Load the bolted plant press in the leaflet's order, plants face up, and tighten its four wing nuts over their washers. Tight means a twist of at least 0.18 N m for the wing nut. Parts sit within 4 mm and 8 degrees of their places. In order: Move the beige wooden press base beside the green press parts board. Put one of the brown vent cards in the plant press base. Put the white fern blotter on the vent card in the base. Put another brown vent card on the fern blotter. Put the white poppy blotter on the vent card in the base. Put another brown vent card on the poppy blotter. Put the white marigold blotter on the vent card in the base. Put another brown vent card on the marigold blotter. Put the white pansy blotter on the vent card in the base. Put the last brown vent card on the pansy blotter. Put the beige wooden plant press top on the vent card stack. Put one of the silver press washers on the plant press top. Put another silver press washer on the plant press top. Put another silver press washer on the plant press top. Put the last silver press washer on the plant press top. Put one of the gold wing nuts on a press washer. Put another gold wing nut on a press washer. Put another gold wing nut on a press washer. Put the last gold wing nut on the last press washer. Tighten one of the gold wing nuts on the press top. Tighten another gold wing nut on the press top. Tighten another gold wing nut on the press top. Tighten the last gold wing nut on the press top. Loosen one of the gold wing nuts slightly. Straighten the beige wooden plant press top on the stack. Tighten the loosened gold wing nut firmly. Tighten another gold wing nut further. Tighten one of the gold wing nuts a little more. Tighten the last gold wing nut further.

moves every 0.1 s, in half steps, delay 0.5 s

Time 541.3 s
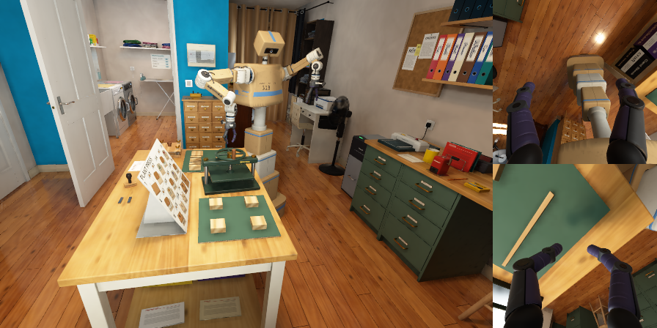C525 R483644647500600499564501577039t500472646i500528647e443543638 L624575706500600500431500428126t500575646i500426647e633499759

R631486519500490500500e647492489
R630484521499492497500e638486505
R627482522498494499500
R626480524500496500500
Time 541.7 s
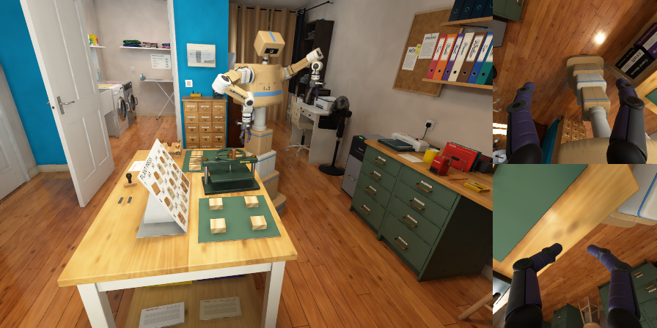C525 R509643649500600500556500583039t500472646i500528647e474546625 L625575706500600500431500428126t500575646i500426647e633499759

R619478525
R605480524
R581482518
R551488512
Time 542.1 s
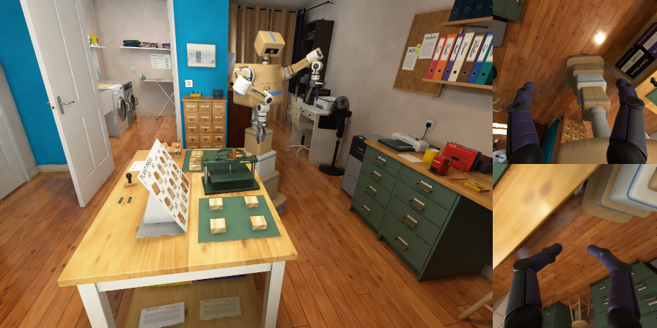C525 R536641652500600500551500586039t500472646i500528647e503544625 L625575706500600500431500428126t500575646i500426647e633499759

R523492507
hold
hold
hold
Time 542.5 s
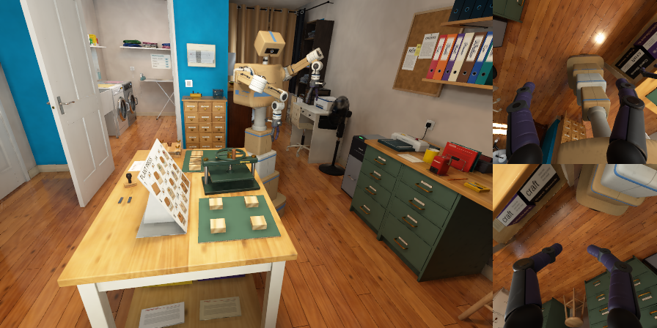C525 R560637657499600500550500587039t500472646i500528647e522543632 L625575707500600500431500428126t500575646i500426647e633499759

hold
hold
hold
R497498503
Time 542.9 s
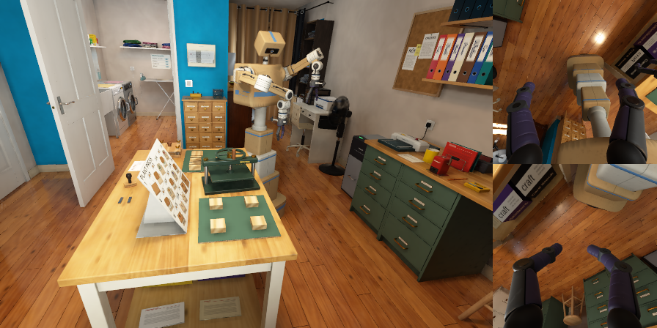C525 R564636658500600500550500587039t500472646i500528647e524543633 L625575707500600500431500428126t500575646i500426647e633499759

hold
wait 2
B498500500
B492499498
B484497495
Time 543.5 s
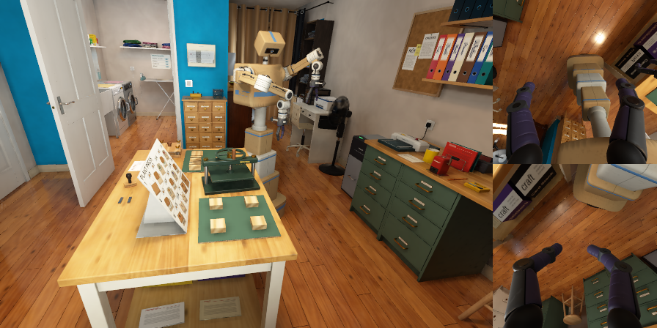C525 R564636658500600500550500587039t500472646i500528647e524543633 L625575707500600500431500428126t500575646i500426647e633499759

B474496492
B465495490
B456494488
B448492486
B442492483
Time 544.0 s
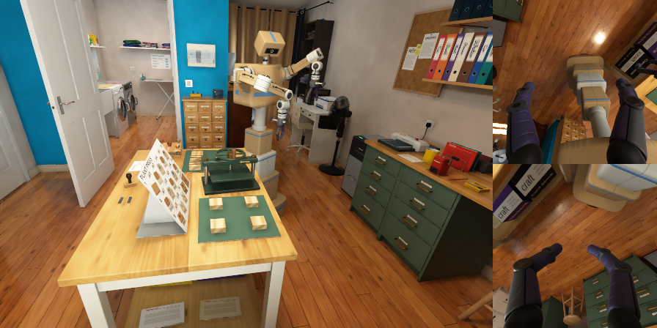C525 R563637659500600500550500587039t500472646i500528647e521543635 L623576707500600500431500428126t500575646i500426647e630499761

B436491481
B431491480
B429490480
B427490479
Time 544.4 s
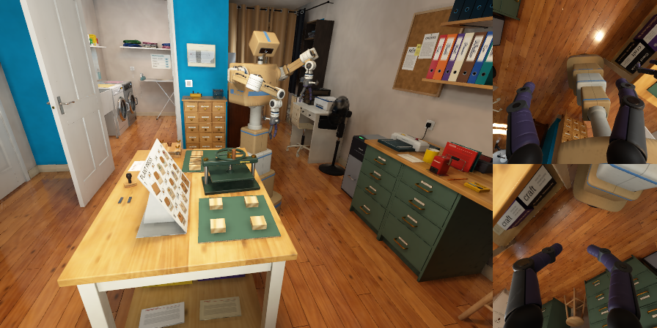C525 R547636667500600500553500585039t500472646i500528647e503543645 L609575714500600500429500430126t500575646i500426647e617499768

B427490479
B426490479
B428490480
B433490481
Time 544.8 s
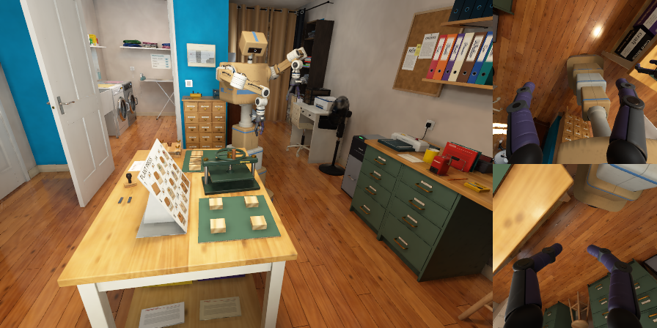C525 R524636680500600500556500583039t500472646i500528647e483543658 L589575724500600500425500433126t500575646i500426647e601499776

B436491481
B442492483
R502498501 B448493485
B457494488
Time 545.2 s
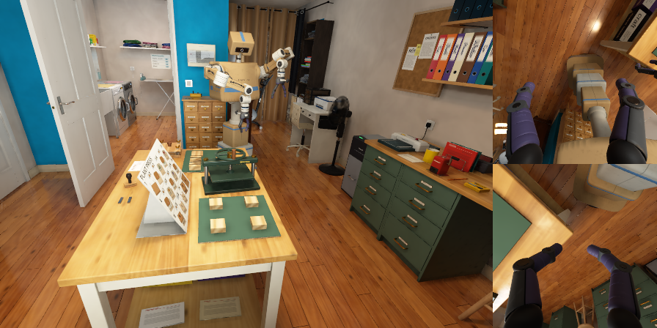C525 R496636698500600500561500579039t500472646i500528647e453543679 L563575738500600500422500438126t500575646i500426647e578499790

B465495490
B472496492
B483497495
hold
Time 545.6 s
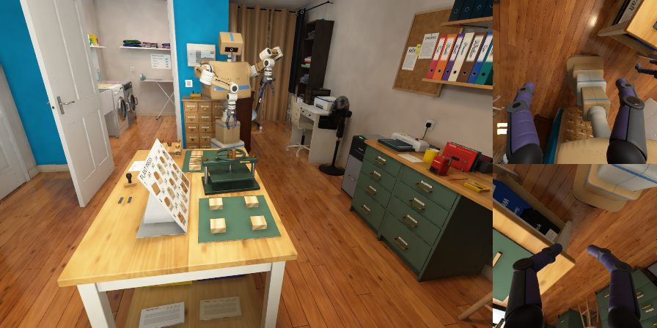C525 R472636716500600500565500576039t500472646i500528647e428543699 L540575752500600500418500442126t500575646i500426647e559499802

B500496498
B506489496
B511481493
B516472490
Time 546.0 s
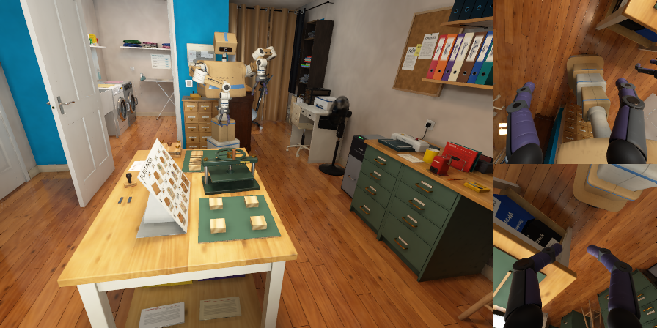C525 R458636727500600500568500574039t500472646i500528647e414543711 L528575761500600500417500445126t500575646i500426647e548499810

B519464487
B524456484
B527451482
B530445479
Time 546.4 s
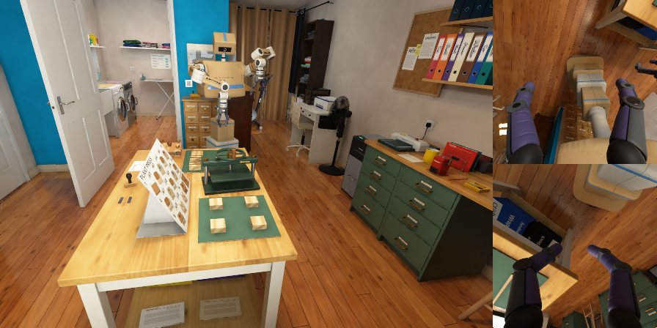C525 R455636726500600500568501573039t500472646i500528647e409543709 L525575759500600500416500446126t500575646i500426647e544499807

B531440478
B533436476
B534435476
B536434475
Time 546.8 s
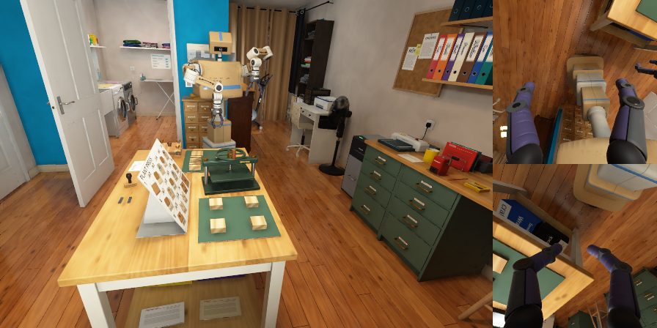C525 R444636713500600500571500571039t500472646i500528647e399543699 L515575744500600500414500448126t500575646i500426647e537499792

B534436476
B533437477
B531441478
B529446480
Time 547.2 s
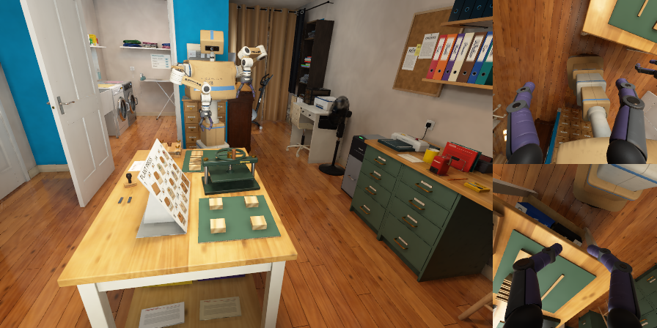C525 R424636690500600500575500566039t500472646i500528647e378543679 L497575716500600500411500454126t500575646i500426647e522499764

B527451482
B524456484
B519464486
B515471489
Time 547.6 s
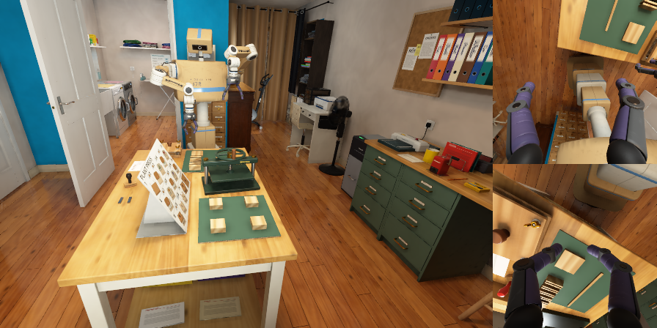C525 R400636665500600500579500561039t500472646i500528647e353543658 L474575686500600500408500460126t500575646i500426647e502499732

B510480493
B506489496
hold
hold
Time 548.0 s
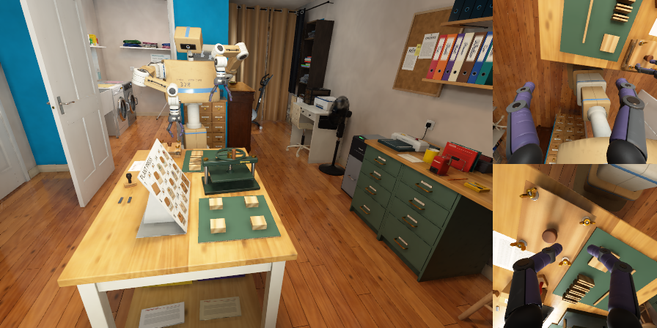C525 R378636645500600500583500556039t500472646i500528647e330543640 L454575663500600500406500465126t500575646i500426647e484499705

hold
hold
hold
hold
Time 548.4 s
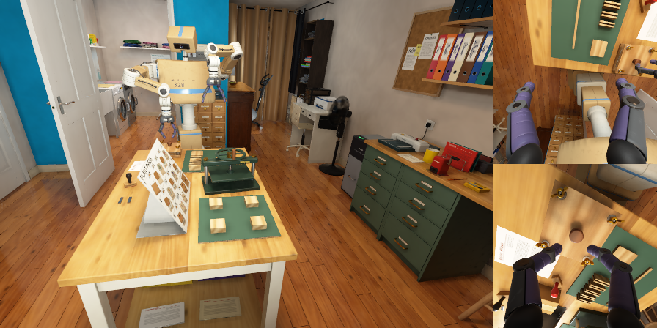C525 R371636640500600500584500555039t500472646i500528647e325543636 L447575656500600500406500467126t500575646i500426647e479499700

hold
hold
Rt500503501i500499501
Rt500520503i500500504
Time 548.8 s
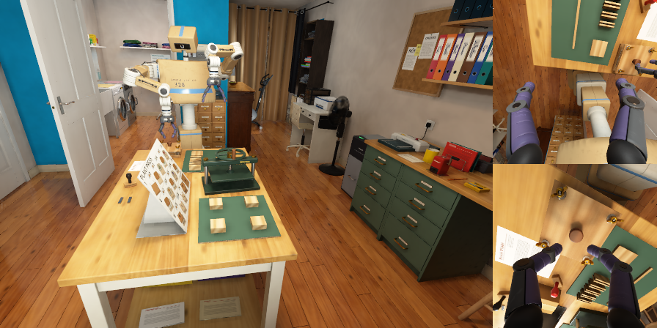C525 R371636640500600500584500555039t500472646i500528647e324543636 L447575656500600500406500467126t500575646i500426647e479499699

Rt500541499i500488507
Rt500556488i500483507
Rt500546483i500483504
Rt500526486
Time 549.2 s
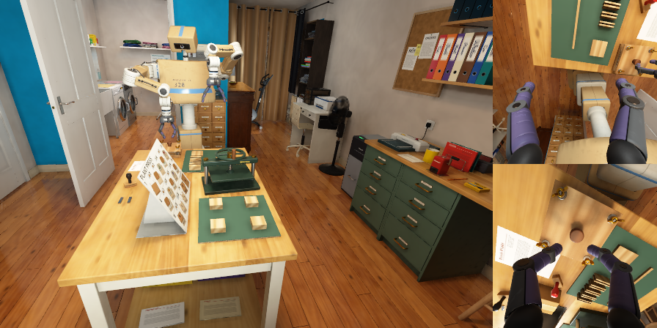C525 R371636640500600500584500555039t500472646i500528647e324543636 L447575656500600500406500467126t500575646i500426647e479499699

Rt500521486
Rt500517487i500481499
Rt500515488i500482499
Rt500516486i500480499 Lt500494503i500503502
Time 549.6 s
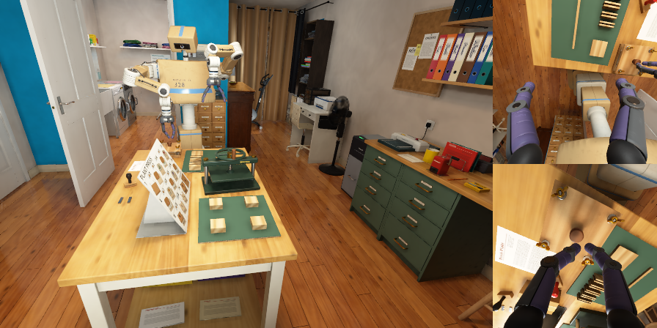C525 R371636640500600500584500555000t500516647i500525656e324543636 L447575656500600500406500467126t500575646i500426647e479499699

Rt500517485i500482499 Lt500466510i500516506
Rt500519483 Lt500434508i500538510
Rt500519483 Lt500412491i500550508
Rt500518483i500485499 Lt500420474i500546503
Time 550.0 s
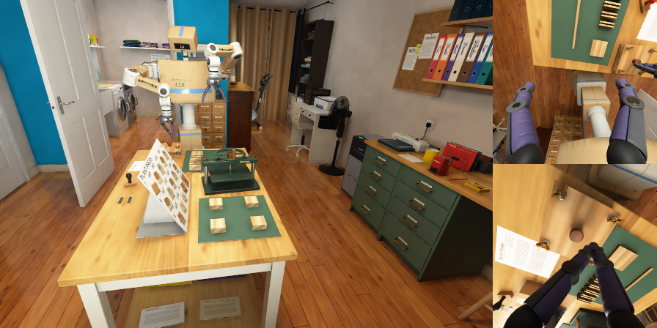C525 R371636640500600500584500555000t500522644i500532658e324543636 L447575656500600500406500467126t500575646i500426647e479499699

Rt500519481 Li500528500
Ri500486499 Lt500479486i500515499
Rt500517483i500486499 Lt500491493i500512499
Rt500515485i500486499 Lt500497496i500526491
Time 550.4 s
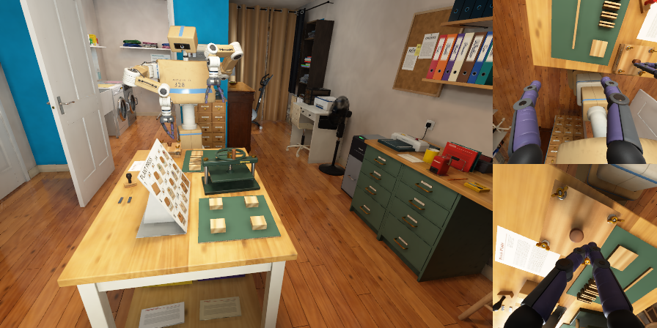C525 R371636640500600500584500555000t500519645i500530658e324543636 L447575656500600500406500467081t500539656i500442653e479499699

Ri500491500 Lt500510500i500527475
Rt500515485 Lt500522503i500519458
Rt500515484i500493500 Lt500519502i500515458
Ri500494500 Lt500515503i500513467
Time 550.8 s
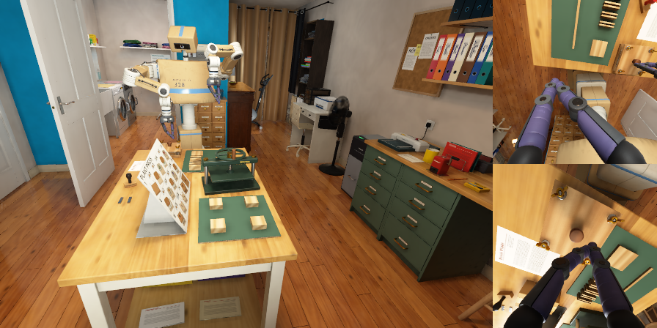C525 R371636640500600500584500555000t500519643i500530658e324543636 L447575656500600500406500467000t500475642i500465658e479499699

Rt500512487i500487499 Lt500507500
Rt500513487 Lt500504501i500499496
Rt500513488 Li500500498
R489498491500504500500t500513489 L488506502498500504500i500501498
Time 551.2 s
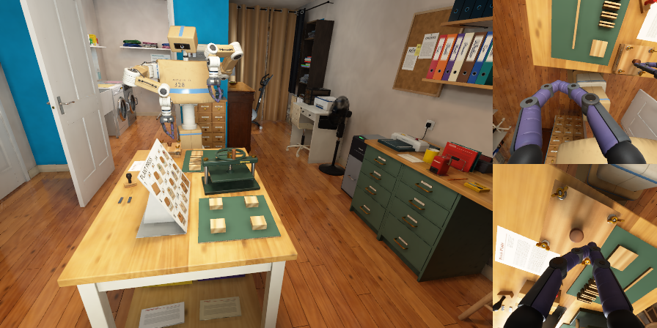C525 R371636640500600500584500555000t500519641i500530658e324543636 L447575656500600500406500467000t500483640i500473644e479499699

R470502473500512500500i500491500 L470520499496498509500e499504497
R448504448500522500500t500512490 L452542496490496520500t500499501i500501499e520518498
R428504427500532500500i500491500 L438562494482494534500
R426508422500538500500i500487499 L429576495477492545500t500499501i500501499
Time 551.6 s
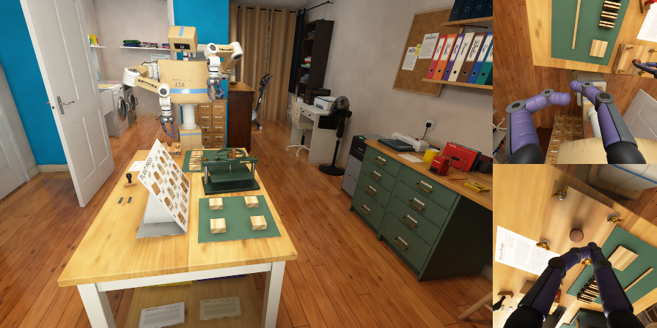C525 R371636640500600500584500555000t500519639i500529658e324543636 L447575656500600500406500467000t500501645i500487610e479499699

R435516432500538500500t500512490 L429584495478490549500t500499500
R452526452498528499500t500515487 L429586495477490551500
R475536477498514499500t500513490 L429588495475490550500
R490534494497506501500t500514489i500492499 L426592496476490548500
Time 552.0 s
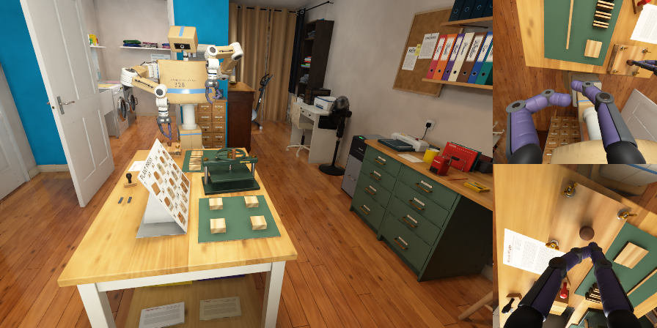C525 R366637634500600500588500548000t500520639i500531658e319543636 L442580655494600497406493466000t500501645i500488609e480500699

R499520502t500514489i500487498 L427592494477490545500
R501508503i500492498 L427594494478490543500
R501500503500500500500t500515489i500487497 L428596492479490541500e494644521
Ri500487497 L428600492480492537500
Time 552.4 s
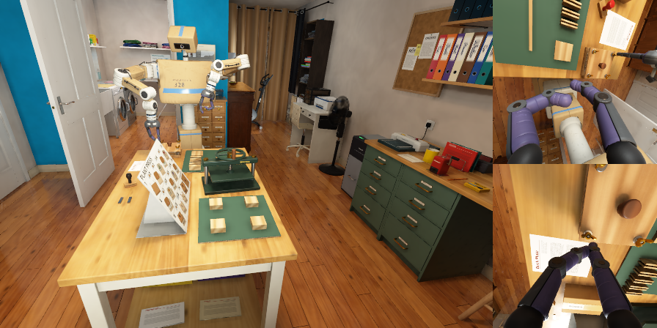C525 R353641620500600501597499525000t500519641i500531658e309545637 L427596652465592482415460464000t500500646i500488608e494519698

Rt500509493i500486498 L425606493481492535500
Rt500507494 L431600493483492530500
Rt500508492i500486499 L433598494486494524500
Rt500510489 L448582496489494517500
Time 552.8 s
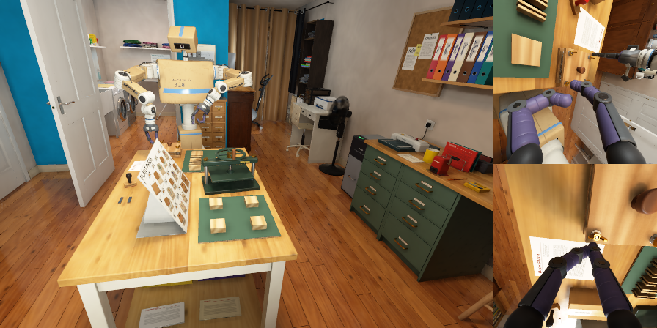C525 R351646619500600500597500523000t500520640i500532658e309548637 L410615650440573467435432467000t500500646i500489608e499546699

Rt500507492i500482498 L466564499493496512500
Rt500508492i500486500 L484550502
Rt500509492 L495540502
Rt500508493 L499532502
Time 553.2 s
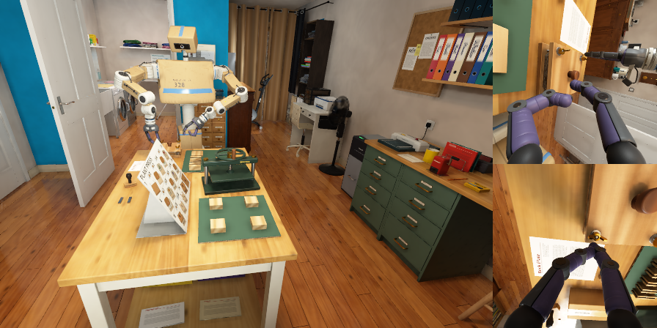C525 R351646619500600500597500522000t500524638i500532656e309548637 L394638647426551456456414474000t500500646i500489608e487578704

Rt500509492 L501524503
Rt500508493 L501518503
Rt500510491i500487498 L503516503
Rt500509492 L501512503
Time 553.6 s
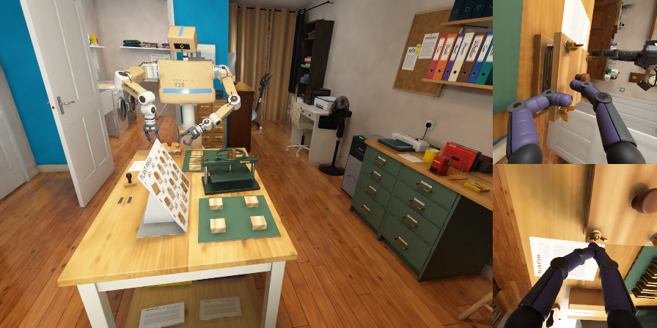C525 R351646619500600500597500523000t500523638i500531657e310548637 L387649647424544453463410476000t500500646i500489608e479586707

Rt500508493i500487498
Rt500508493 L499510502
Ri500484498 Lt500493498
Rt500510491 Lt500492498
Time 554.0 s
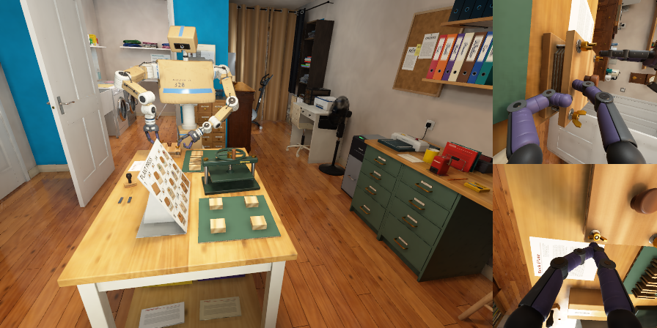C525 R351646619500600500597500523000t500523638i500532657e310548637 L387654646423543452463410477000t500504647i500489608e476589708

Ri500488500 Lt500491497
Rt500508493i500487500 Lt500490497
R497498501t500508492i500484499 Lt500489496
Rt500509491i500486499 Lt500488496
Rt500510491 Lt500488495
Rt500508493 Lt500487495
Lt500486494
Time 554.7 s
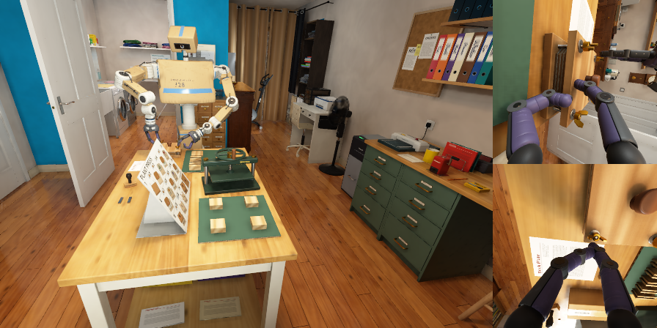C525 R352646619500600500597500523000t500524637i500531657e310548637 L387655647423543452464410477001t500506648i500489608e475589708

R497496503t500509492i500487498 Lt500485494
R486498514 Lt500485493
R477498525t500512490i500486498 Lt500485493
R483498536t500508494i500484498 Lt500485493
R500498543t500508493i500483497 Lt500484492
R520500536t500509493i500485499
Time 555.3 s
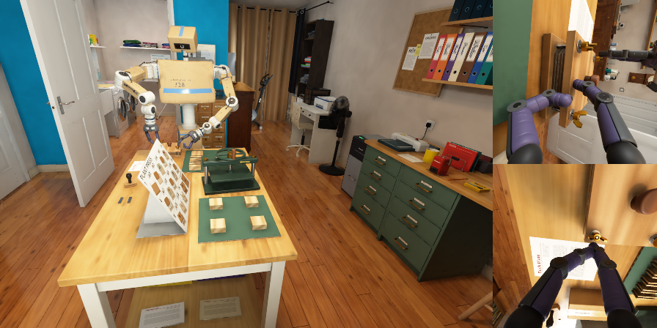C525 R351646619500600500597500523000t500523638i500531657e309548637 L387654646423542452464409478000t500504648i500489608e475589708

R537500521t500508493e533500494 Lt500484492
R542498498t500508492i500488500
R536496476t500509491 Lt500483491
R515496463t500508492
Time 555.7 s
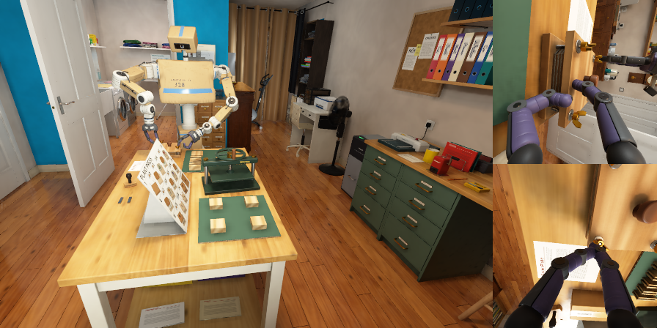C525 R348646623500600499598500522000t500524638i500531656e305548638 L387654646423542452464409478000t500503647i500489608e475589708

R494498461i500486499
R471498475t500509492 Lt500482491
R460498492t500507494 Lt500482490
R462498515i500484498 Lt500482490
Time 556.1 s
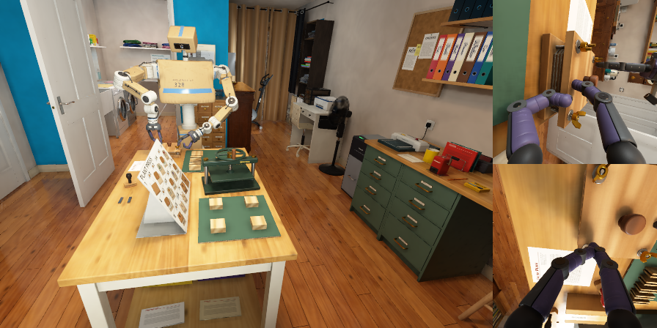C525 R353647626500600500597500522000t500524638i500531657e310549637 L387654646423542452464409478000t500502647i500489608e475589708

R472498532t500509492i500481497
R493498543t500509493i500478497 Lt500482490
R512500544t500507494i500482498 Lt500482489
R532500533i500482498
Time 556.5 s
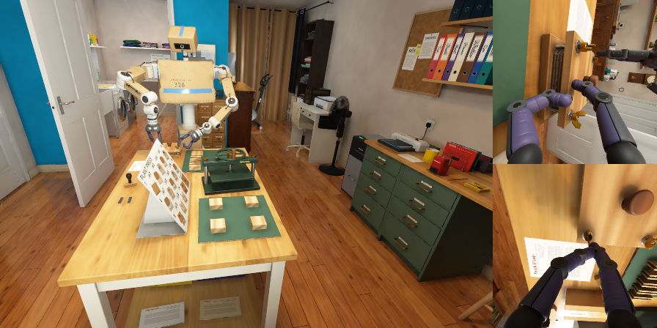C525 R354646620500600500597500523000t500524637i500533657e311548637 L387654646423542452465409478000t500502647i500489608e475589708

R545500512t500510491i500487499 Lt500482489
R538498485i500489500
R524498469t500508492i500485499 Lt500482490
R500498463t500508492i500485499
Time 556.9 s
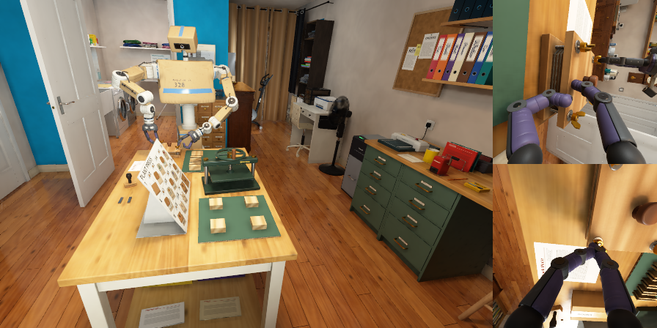C525 R349646623500600499598500522000t500524637i500531656e305548638 L386654646423542452465409478000t500501647i500489608e475589708

R480498470t500509491i500486499
R464498487t500511490e478490502
R458498507t500508493i500484499 Lt500482489
R469498528i500481498
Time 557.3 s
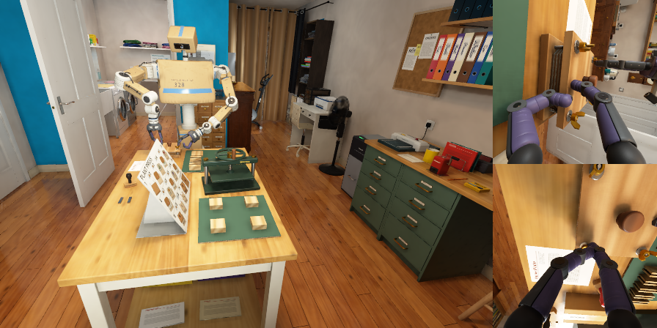C525 R355647625500600500597500523000t500524638i500532657e312549637 L386654646423542452465409478000t500501646i500489608e475589708

R483498541t500509493i500478497
R508500544t500509493 Lt500481489
R527500539i500484498
R543500522t500509492i500488499
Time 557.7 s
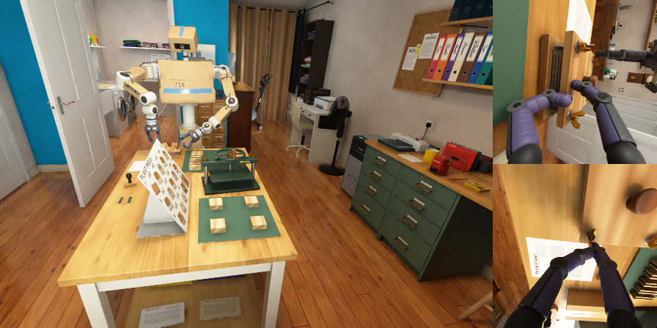C525 R351647620500600500597500523000t500525637i500534657e308548638 L387653646423542452465409478000t500500647i500489608e475589708

R541500500t500509491i500485498
R525498476t500508492i500484499
R505498466t500509492i500487499
R482498469t500507494i500484498
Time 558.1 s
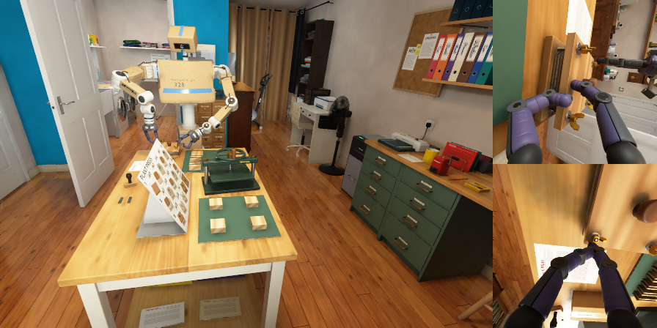C525 R349647624500600498598500521000t500523638i500528656e306548638 L386653646423542452465409478000t500500646i500489608e475589708

R469498481t500508493i500487499
R462498502t500509493i500485498
R468498521t500507494i500487498
R484498534i500484497
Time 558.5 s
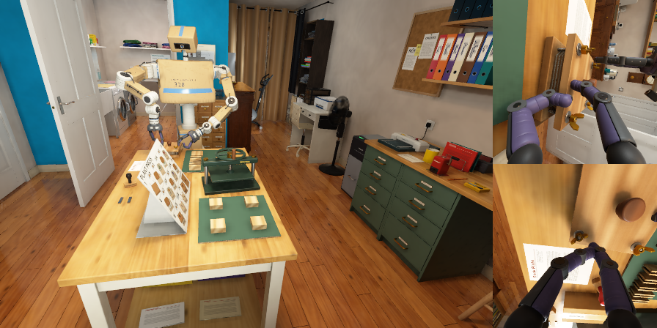C525 R355647623500600500597500522000t500524637i500532657e313549637 L386653646423542452465409478000t500500646i500489608e475589708

R503498540t500508493i500487499 Lt500482488
R523498533
R538500524t500510490
R540502503t500507493i500487500 Lt500482489
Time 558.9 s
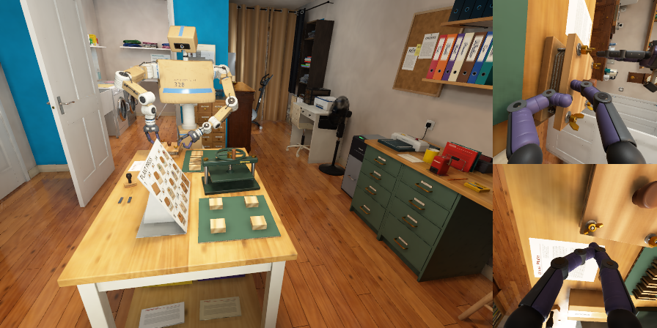C525 R350647620500600500597500523000t500524637i500532657e309548638 L386653646423542452465409478000t500500646i500489608e475589708

R531498478e542496493
R510498465t500508493i500483498
R491498464t500510491i500486499
R473498476t500508494i500487498 Lt500481489
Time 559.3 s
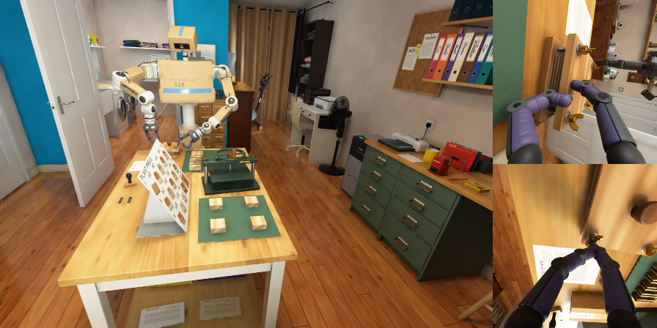C525 R350647625500600499598500522000t500525637i500531656e306549638 L386654646423542452465409478000t500500646i500489608e475589708

R464496494i500484498
R467498517i500486498
R479498530t500507494
R490498524t500508493i500487499
